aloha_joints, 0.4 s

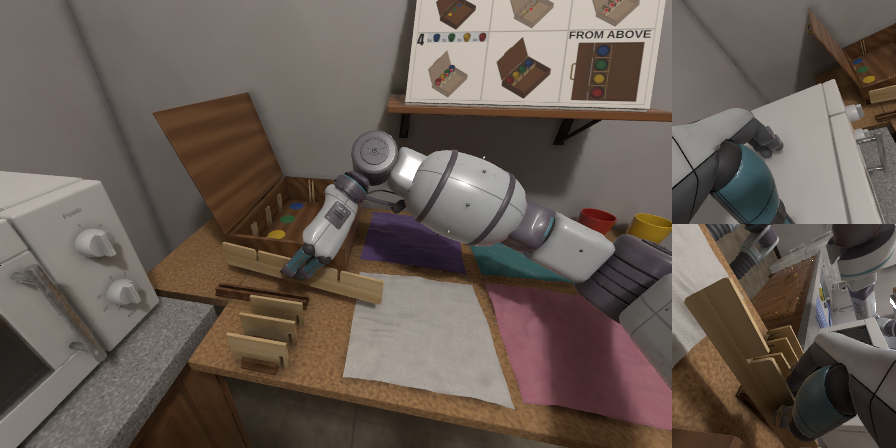R joints 103 43 -62 104 120 -78 -105, 660 -28 980, 29 52 -81, -88 48 0, 0, tips 21 49 153, 29 69 154, 6 69 154. L joints 45 89 31 128 93 -96 38, 495 428 1213, 0 0 -100, -100 0 0, 119, tips 21 14 152, 30 -130 154, 6 -130 154. Torso joints 356. Base. Head -12 31. Camera 247 -18 1328, 84 -17 -52, -20 -98 0
[0.789, 1.551, 0.544, 2.238, 1.631, -1.676, 0.661, 1.00, 0.021, 0.014, 0.152, 0.030, -0.130, 0.154, 0.006, -0.130, 0.154, 1.790, 0.753, -1.077, 1.824, 2.092, -1.361, -1.841, 0.00, 0.021, 0.049, 0.153, 0.029, 0.069, 0.154, 0.006, 0.069, 0.154, 0.356, 0.000, 0.000, 0.000, -0.202, 0.549]

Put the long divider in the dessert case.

[0.789, 1.550, 0.544, 2.238, 1.630, -1.677, 0.661, 1.00, 0.021, 0.014, 0.152, 0.030, -0.130, 0.154, 0.006, -0.130, 0.154, 1.831, 0.764, -1.048, 1.836, 2.128, -1.386, -1.810, 0.00, 0.023, 0.068, 0.146, 0.029, 0.057, 0.150, 0.007, 0.064, 0.152, 0.356, 0.000, 0.000, 0.000, -0.201, 0.550]
